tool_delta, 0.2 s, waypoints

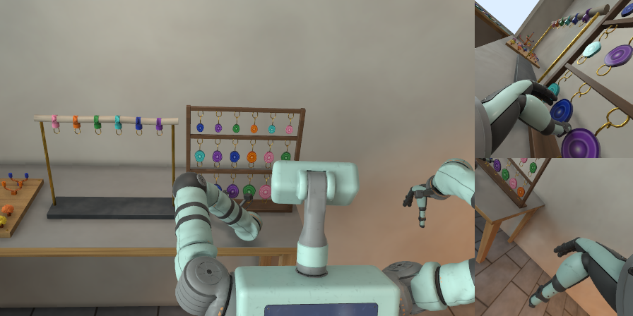R 530 683 1016, 0 100 0, -8 0 100, 81, tips 13 -10 103, 18 89 104, 3 90 105. L -28 823 1295, -7 1 100, 100 0 7, 48, tips 13 -9 105, 18 -70 106, 4 -70 105. Base. Camera 1707, 3 47 88, 100 -6 0

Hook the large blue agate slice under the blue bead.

R500500500 L499499505500500500500t500500500i500500500m500500500
